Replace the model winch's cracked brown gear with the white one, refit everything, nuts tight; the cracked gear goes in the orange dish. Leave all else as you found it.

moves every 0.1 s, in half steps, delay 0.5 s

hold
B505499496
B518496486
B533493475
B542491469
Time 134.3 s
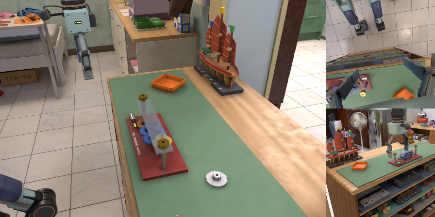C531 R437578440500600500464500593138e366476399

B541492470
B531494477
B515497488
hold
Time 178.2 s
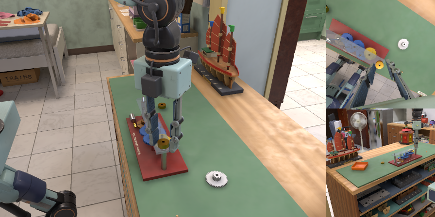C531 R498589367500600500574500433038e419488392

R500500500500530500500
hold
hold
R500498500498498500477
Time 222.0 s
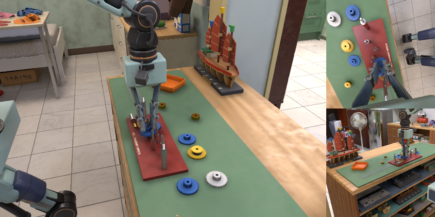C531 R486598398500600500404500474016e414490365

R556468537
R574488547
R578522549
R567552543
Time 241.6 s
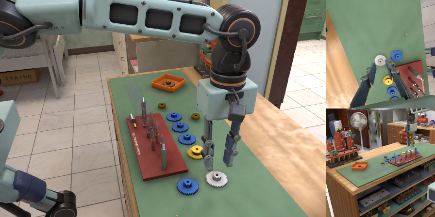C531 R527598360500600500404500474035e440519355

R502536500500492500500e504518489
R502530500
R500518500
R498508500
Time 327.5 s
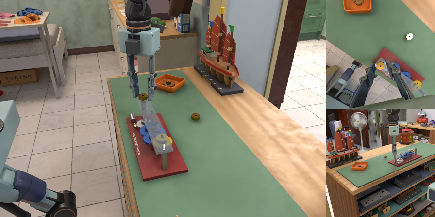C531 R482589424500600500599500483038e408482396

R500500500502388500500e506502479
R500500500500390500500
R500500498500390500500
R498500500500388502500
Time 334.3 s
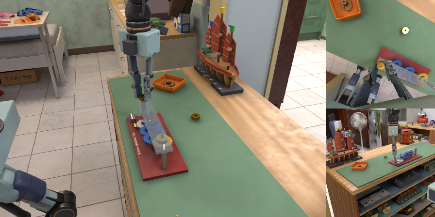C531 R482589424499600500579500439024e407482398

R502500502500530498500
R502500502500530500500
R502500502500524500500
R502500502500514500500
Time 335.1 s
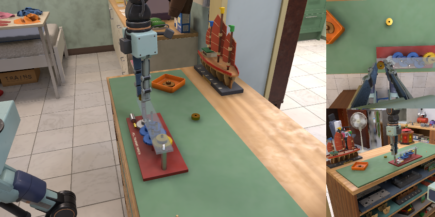C531 R482589424500600500545500411024e406481400

hold
R500500500500498500518
hold
hold
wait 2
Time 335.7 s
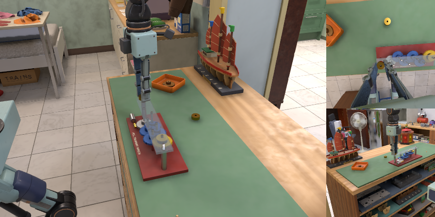C531 R482589424500600500544500410024e406481400

R500492500
R500480500500498500500
R506474501500474500500
R516476501500436500500
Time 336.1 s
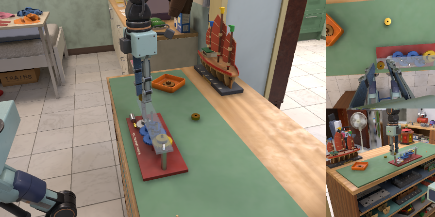C531 R482589424500600500545500411043e406481400

R522482500500408500500
R524488500500398500500
R524494500500392502500
R527498501500390502500
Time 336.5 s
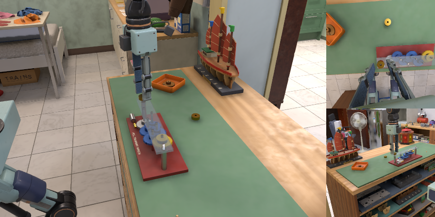C531 R482586424500600500551500414043e405481399

R526498499500392500500
R524496500502392500500e523512480
R524498500502390500500e526514477
R526500499500390500500
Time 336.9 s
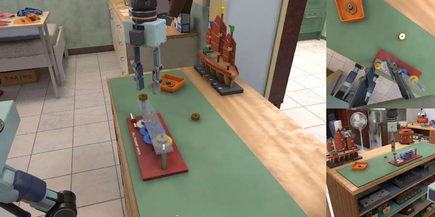C531 R487583424499600500596500471042e410483397

R527500501500390500500
R527500501500390500500
R524500500500390500500
R525500502502392500500
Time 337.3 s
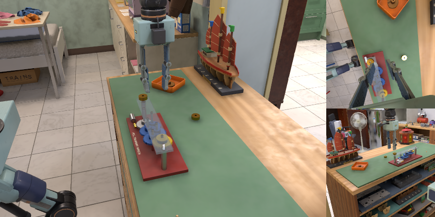C531 R493582424499600500587501549042e415486394

R527500501502390500500e528520475
R526502499500394500500e530522474
R524500500500394500500e529524478
R525500502500392500500e527524481
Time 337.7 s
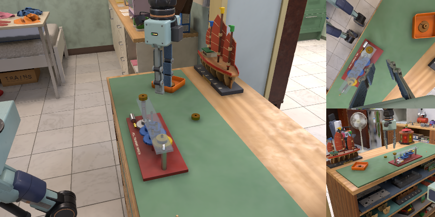C531 R498582424500600499524501597042e421489391

R527502501500390500500e529526480
R526502499500390500500e529528480
R524504500500390500500e527530481
R524504500500392500500
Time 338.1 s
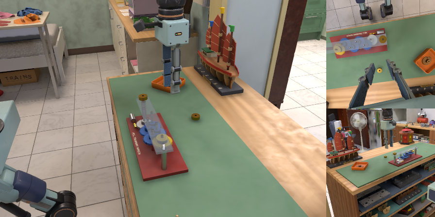C531 R504582424500600500446500584042e427494386

R525506502500392500500
R527508501500392500500
R525512502500390500500
R525516502500392500500
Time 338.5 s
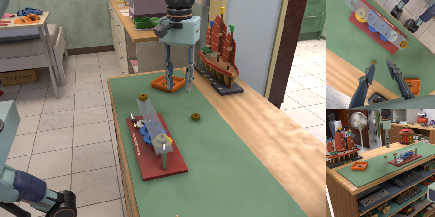C531 R509583424500600500402500518043e433500382

R524520500500392500500e530540486
R527524501502392500500e530544488
R524536500502402500500e527542491
R520550500500412500500e523542494
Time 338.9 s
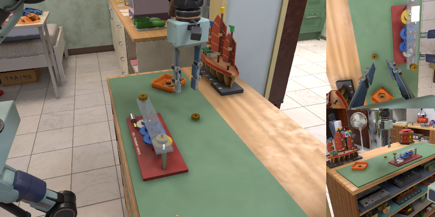C531 R515584424500600500420500441042e440507379

R514550499500440500500
R506540501500472500500
R500522502500492498500
hold
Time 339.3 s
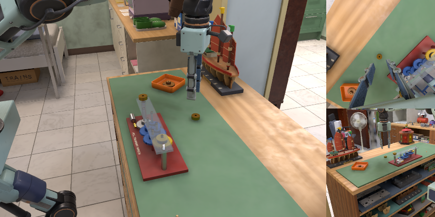C531 R520590424500600501484501401042e446516377

hold
hold
hold
R500512500
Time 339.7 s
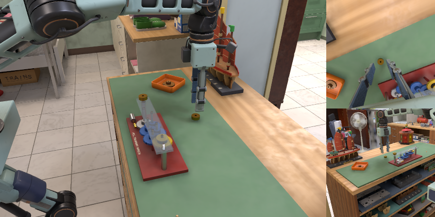C531 R522599424499600500513500401043e449521377

R498526500
R498536498
R498538498
R498530500
R498520500
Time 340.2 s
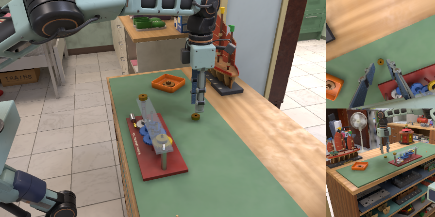C531 R522599424500600500513500401043e449521376

hold
hold
R500498500500500500473
hold
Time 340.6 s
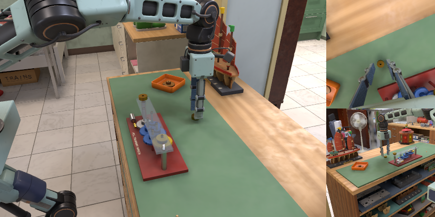C531 R522606424500600500513500401043e450524376

R500500500
hold
hold
hold
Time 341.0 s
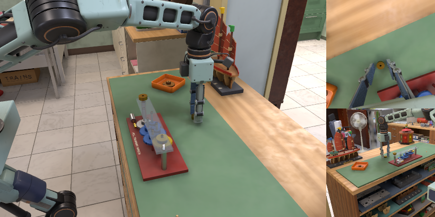C531 R522608424500600500513500401043e450524375

hold
hold
R500482500
R500460500
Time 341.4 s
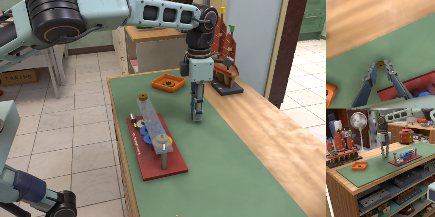C531 R522608424500600500513500401025e450524375

R500428500
R497410494
R490402479500502500500e478466492
R480412459500504500500
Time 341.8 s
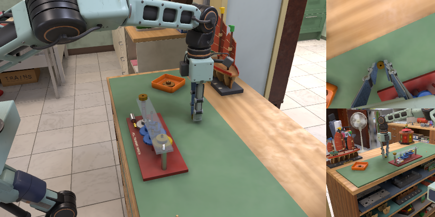C531 R522607424500600500513500401024e450523375

R467440433500508502500
R458468416500510502500
R455488409500510502500
R455496409500510502500
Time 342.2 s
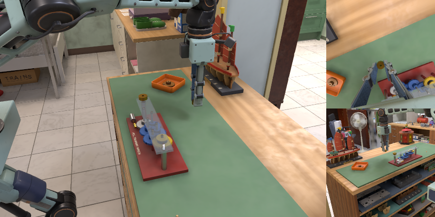C531 R521589423500600500512500401024e446517376

R452500407500512502500
R452500405500512500500e439474442
R454500407500510500500
R454500407498510502500
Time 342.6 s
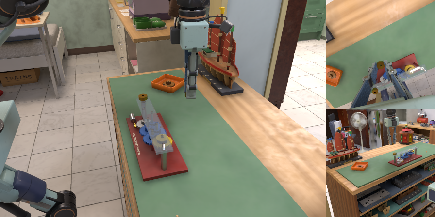C531 R513580406500600501506501400024e435507363

R458500416498510502500
R462500428500510502500
R474500446
R484500468500504500500
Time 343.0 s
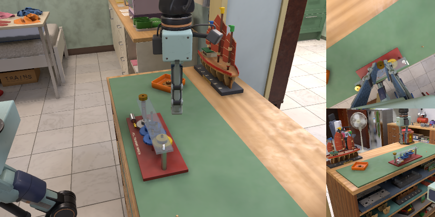C531 R503580385501600501497501400024e421501351

R494500487498502500500
hold
hold
R500500500
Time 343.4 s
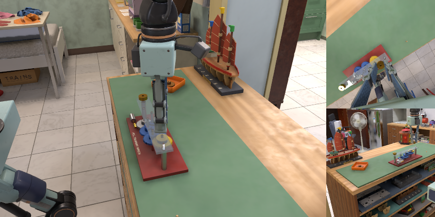C531 R495580370500600501491501400024e411498345

R500502500500498500500
R506510499500488500500
R512520498500478500500
R516524497500476500500
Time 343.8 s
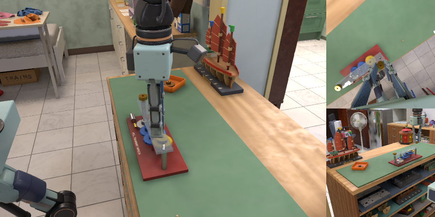C531 R494580368500600500490500400024e410498345

R512520498500480500500
R506510499500488500500
R502504500
hold
hold
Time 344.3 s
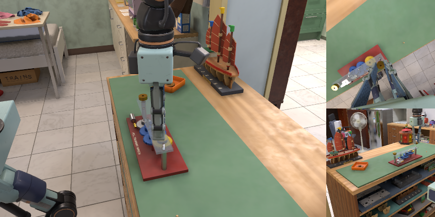C531 R496583368500600500501500400024e413501343

hold
R500502500
R500508502
R500510502
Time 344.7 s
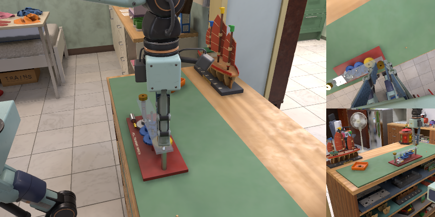C531 R497585367500600500508500400024e414502342

R500510500
R500510500
R500510500
R500506500
R500500500
hold
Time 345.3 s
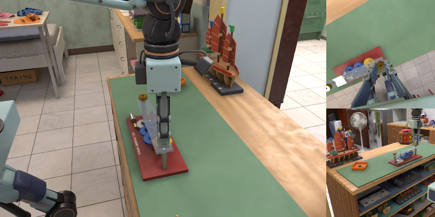C531 R497587367500600500508500400024e414502342

hold
hold
hold
hold
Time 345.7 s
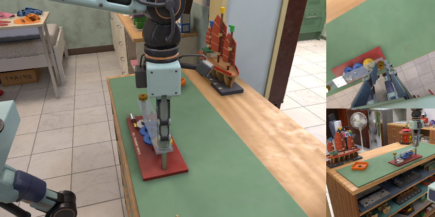C531 R497588367500600500508500400024e415503342

R500500500500546500500
R500500500500592500500
R500500500500610500500
R500500500500612500500
R500500500498610500500
R500500500498612500500e498480533
R500500500498612500500
R500500500498614500500
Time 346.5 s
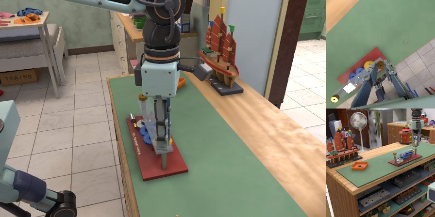C531 R497588367500600501465501406024e414498347

R500500500498614500500
R500500500498612500500
R500500500498612500500e503488526
R500500500498612500500
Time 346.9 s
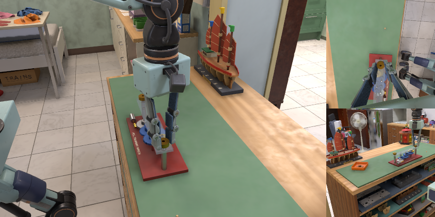C531 R497588367500600501407500462024e413494354

R500500500498612500500
R502500500498612500500
R502500500498612500500
R502500500498612498500
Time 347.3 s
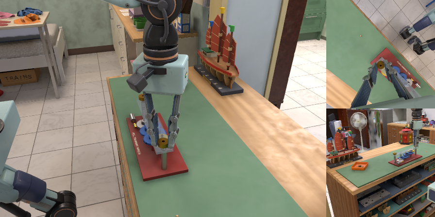C531 R497588367500600500410500544024e414490361

R502500498498612498500e500496520
R502500498498612498500
R502500498498614500500
R502500498498612500500
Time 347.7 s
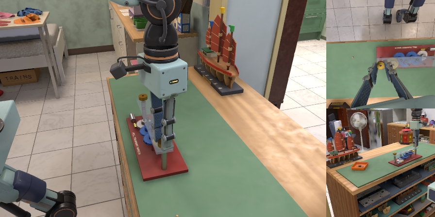C531 R497588367500600500472500596024e415489367

R500500498498612498500
R500500498498612498500
R500500498498614500500
R500500498498614500500e503498514
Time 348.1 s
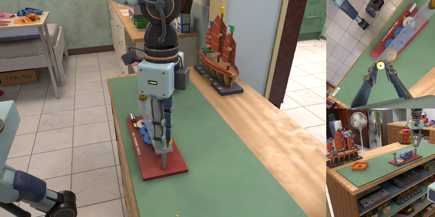C531 R497588368500600500553500585024e415488372

R500500498498612500500
R500500498498610500500
R500500498498612500500
R500500498498612500500
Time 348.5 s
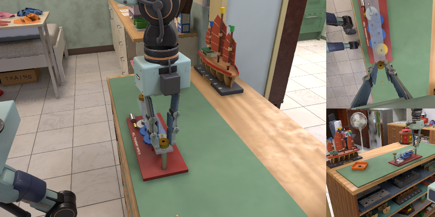C531 R497588368500600500598500517024e416487377

R500500498498614500500
R500500498498604500500
R500500498498564500500
R500500498498524500514
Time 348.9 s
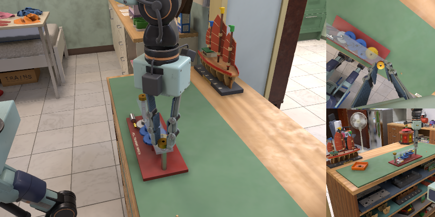C531 R497588368500600500579500439024e417487381

hold
hold
hold
R500500502500492500500
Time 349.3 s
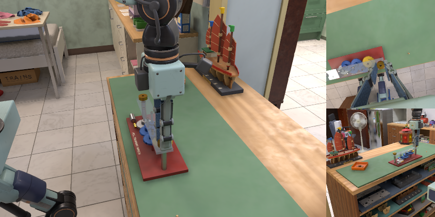C531 R497589367500600501513501401024e417487385

R500500500500454500500
R500500500500412500500e496500476
R500500500502392500500
R500500500502388500500
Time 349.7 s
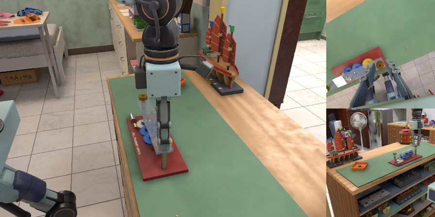C531 R497588367500600500509500400039e417487385

R500500500500388500500
R500500500500386500500
R500500500500388502500
R500500500500388502500
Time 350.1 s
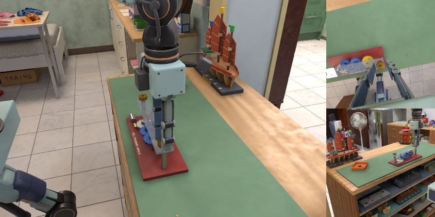C531 R497589367500600500550500414038e417487381

R500500500502390500500
R498500500502388500500e493502473
R500500500500386500500
R500500500500388500500
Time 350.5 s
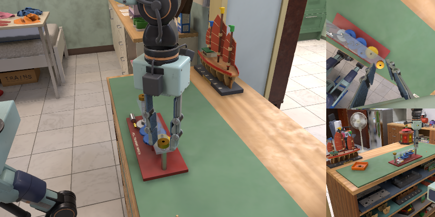C531 R497588367500600500598500480038e416487378

R500500502500388500500
R500500500500388500500
R500500500500390502500e497506472
R500500500500388502500
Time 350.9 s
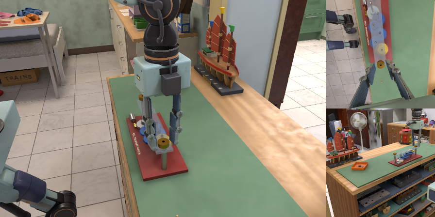C531 R497588367500600500581500559038e415488373

R500500500502386500500
R500500502502390500500
R500500500500388500500
R500500500500388500500e498512468
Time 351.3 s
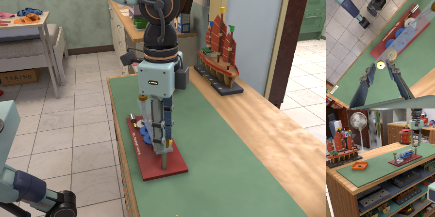C531 R497588367500600499510501599038e414488368

R500500500500390500500
R500502500500388500500
R500500502500386500500
R500500500500390500500
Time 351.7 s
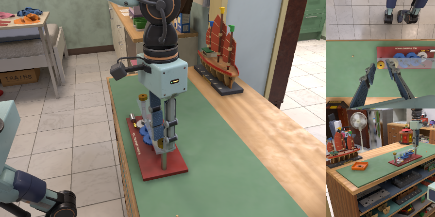C531 R497588367500600500433500574038e414490363

R500500498500390500500e501522461
R500502500500388502500
R502500500500388502500
R500500502500390500500
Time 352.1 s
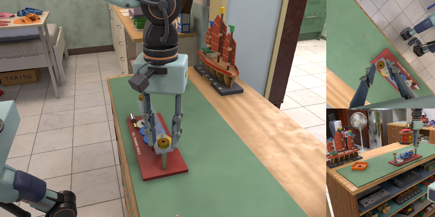C531 R497588367501600500400501499038e413493356

R498500500502390500500
R500500500502396500500
R502500500500436500500
R500500500500476500500
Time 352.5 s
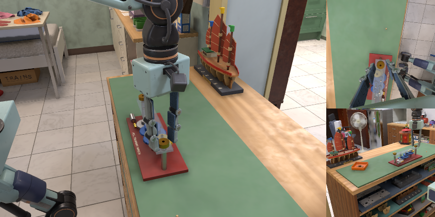C531 R497588367500600500434500425039e414498348

hold
hold
R500502500500502500477
hold
